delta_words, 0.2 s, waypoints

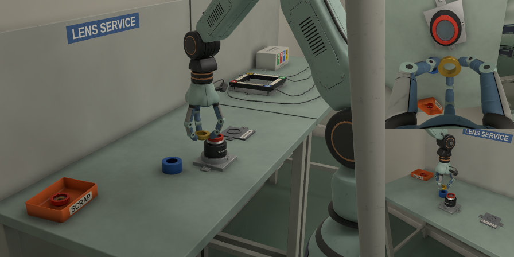R 16 475 1221, -1 100 1, 27 1 -96, 41, tips 0 -29 146, 24 14 147, -24 14 146. Base. Camera 590, -1 35 94, 100 2 0

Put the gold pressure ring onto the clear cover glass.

R right 25 up 2 away 35 cw 4 close 15t500511496i486492494m515492494
